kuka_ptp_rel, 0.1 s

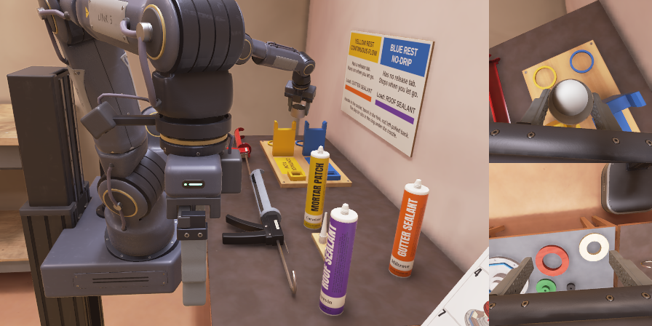R joints 20 -8 -36 83 -15 87 -58, 182 -566 316, 0 0 -100, 0 100 0, 110. L joints 10 44 -31 52 -21 58 39, 576 597 197, 12 49 -86, 89 -44 -13, 56. Torso joints 538. Base. Camera 189 -927 559, 11 93 -36, 99 -10 4

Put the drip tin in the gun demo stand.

L: PTP_REL {A1 3.98, A2 -0.07, A3 2.33, A4 0.09, A5 2.10, A6 -1.89, A7 -4.68}
L: GRIP(53.0)
